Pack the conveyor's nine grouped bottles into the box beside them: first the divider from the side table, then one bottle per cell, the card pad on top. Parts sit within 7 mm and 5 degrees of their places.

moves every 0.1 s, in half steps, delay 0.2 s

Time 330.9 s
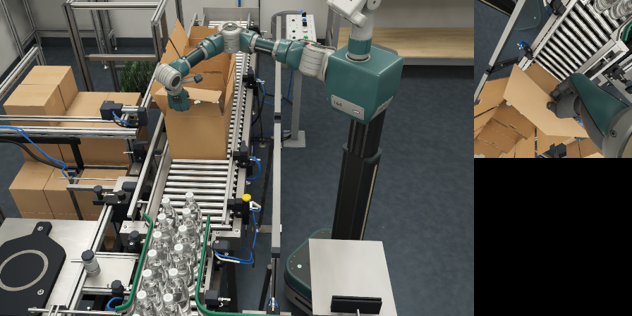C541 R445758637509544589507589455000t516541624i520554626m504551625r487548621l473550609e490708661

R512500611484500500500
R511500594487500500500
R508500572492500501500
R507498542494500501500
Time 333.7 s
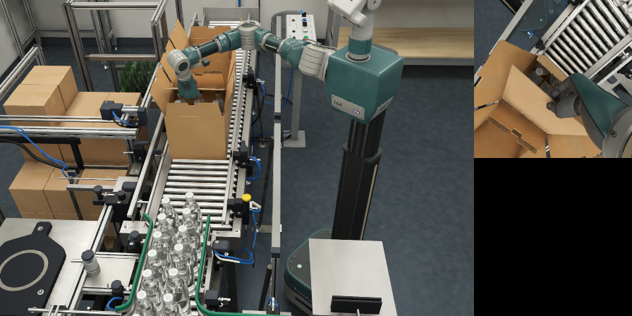C541 R449771670507556582513581443000t515541624i522553626m504551625r487548621l473550609e508719685

R502502501482506506500t500499500i500501500m500501500r500501500
R504498501475508511500t500499500i501501500r500501500l500502500
R506500502473508511500m500501500
R503502503473508511500t500500499i500501500m500501500r500501500l500502500
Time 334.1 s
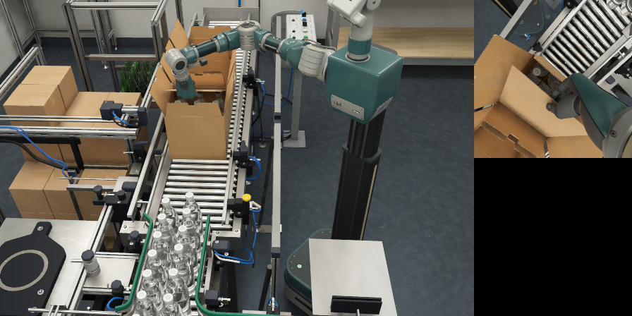C541 R448774671510563577511577437000t516539625i521555626m504552625r487550621l473550609e508719685

R503504500473506511500t500498499i500503499m500503499r500503499l500503500
R503506500473506511500t500494499i500506499m500507499r500508500l499509500
R504506501473506511500t499497500i500502500m500504500r500508500l499506500e527526517
R505506504474506512500t499494500i500505500m500507501r500510501l500512500
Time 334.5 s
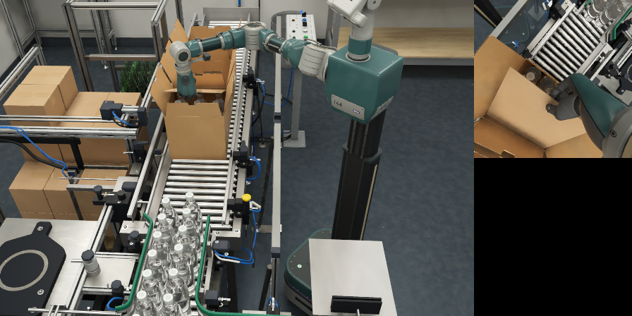C541 R448775671508575565503565424003t516537624i521556626m504554625r487552621l473553609e514722690

R505506504474506512500t500497501l500507500
R505508504474504510500t500496500i500505500m500506500r500505500l500507500
R504508501473500504500t500498500i500503500m500502500l500502500
R503510500476500501500t500496500i500505500m500505500r500504500l500504500
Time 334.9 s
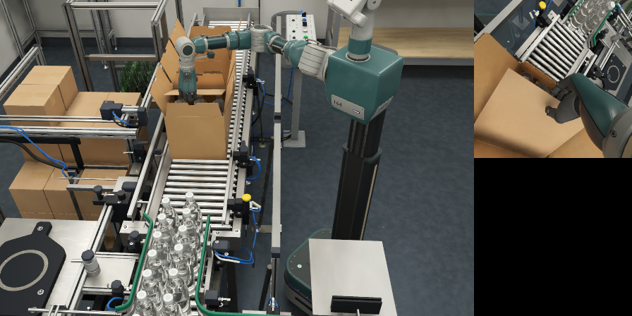C541 R448777671503588548494548413016t515531624i521562625m504562625r487563622l473565609e521727694

R502512501479500501500t500498500i500502500m500502500r500502500l500502500
R502512501480500502500t500494500i500505500m500506500r500506500l500505500
R504512501480500502500t500497500i500502500m500503500r500502500l500502500
R503512500484500500500t500494500i500506500m500507500r500506500l500506500
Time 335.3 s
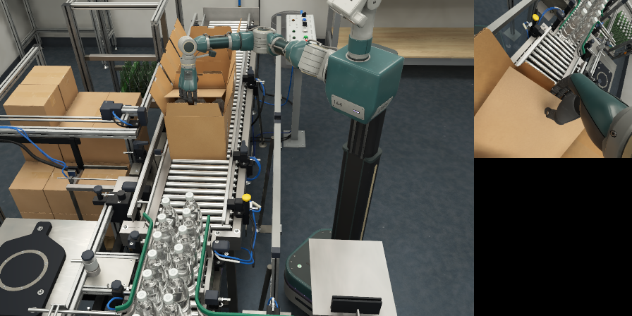C541 R448780671502594533494533406024t515528624i521566625m504566625r487567622l473569609e524730695

R503512503489500501500t500498500i500502500m501504500r500502500l500502500
R502510501492500501500t500494500i500506500m501509500r500506500l500505500
R504510501492500501500t500498500i500502500m500505500r500502500l500502500
R503508500490500500500t500494500i499506500m500509500r500506500l500506500
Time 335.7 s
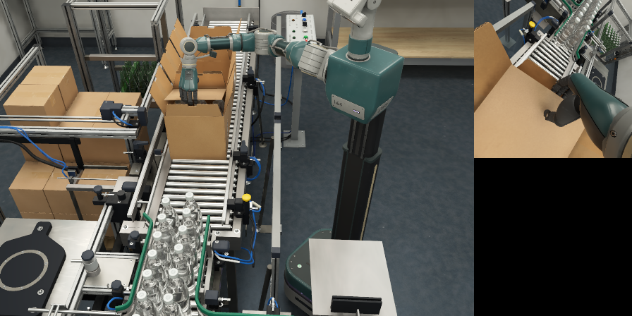C541 R448782671501597523494523403034t515522624i522571625m504572625r487572622l473574609e525732695

R503510500490500500500t500497500i499502500m500504500r500502500l500503500
R502510501490500502500t500493500i500506500m500508500r500506500l500506500
R503510503490500502500t500497500i500503500m500504500r501503500l500502500e503514497
R504510501490500500500t500493500i500507500m500508500r501507500l500504500e499514494
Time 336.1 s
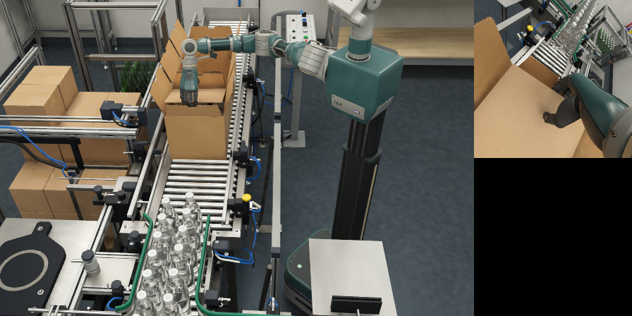C541 R448784671501599516494516401046t515517624i521576625m504580625r487577622l473580609e526734695

R504510501490500500500t501497500i500503500m500504500r500503500
R503508500t501493500i500507500m500507499r500506500l500506500
R501506498494500501500t500497500i500503500m500503500r500503500l500503500
R503502497494500501500t500493500i500506500m500507500r500507500l500503500
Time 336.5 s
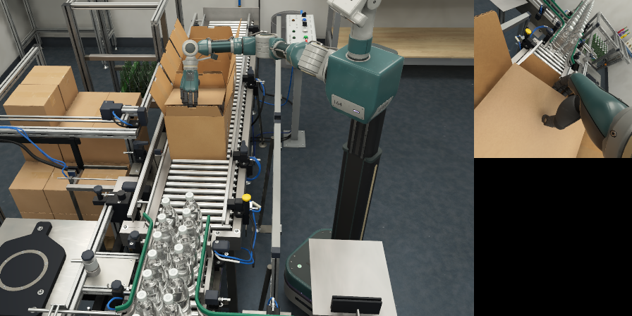C541 R448786672501600510494510401058t515512624i521582625m504587625r488583622l473584609e527736695

R503500497494500501500t500497500i500503500m500504500r500503500l500503500
R503500497t500493500i500507500m500508499r500506500l500506498
R503500497497500500500t500497500i500503500m500504500r500503500l500503499
R501498496497500500500t500494500i500506500m500507500r500506500l500506498
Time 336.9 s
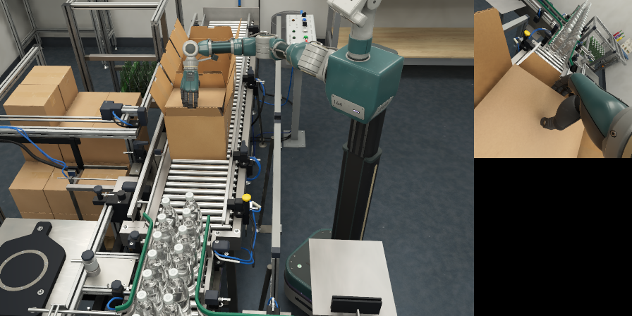C541 R448788672500600505494505400070t515505624i521589626m504593625r488589622l472591609e527737695

R502496494i500503500m499504500r500503500l499505498
R502494494t500495500i500504500m499506500r500505500l499505498
R503492497m500504500r500503500
Rm500502500
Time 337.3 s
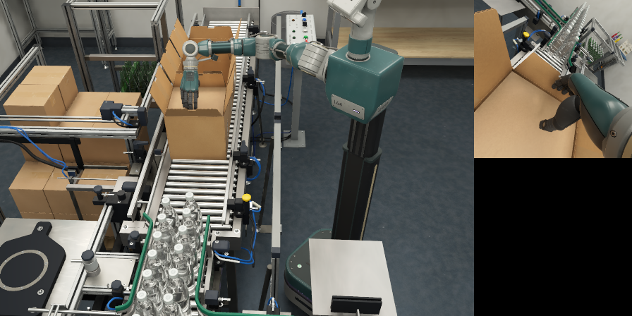C541 R448787671500600504494504400083t515499624i521595626m504599625r488595622l473594607e527737695

hold
Rm500499500
Rm500498500
Rm500497500
hold
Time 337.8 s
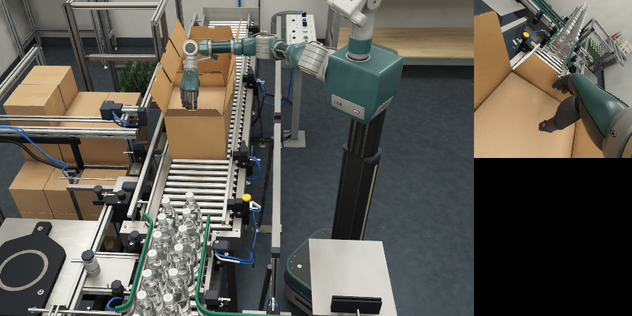C541 R448787671500600504494504400087t515497624i521596626m504601625r487597622l472597606e527737695

Rm500498500
R503494497m500498500
R503476497
R504452498
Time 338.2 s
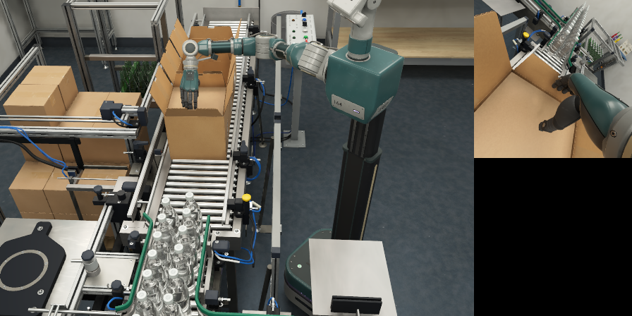C541 R448787671500600504494504400085t515497624i521596626m504598625r487597622l472597606e527737695

R507422498
R511400499
R521386499e494488501
R532386503
